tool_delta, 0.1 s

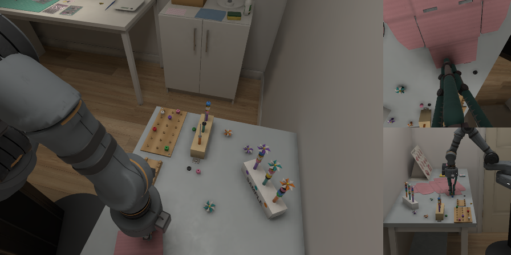R -109 628 164, -1 100 0, -82 0 -57, 14. Base. Camera 647, 1 77 64, 100 -1 0

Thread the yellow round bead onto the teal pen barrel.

R499497493500500500487
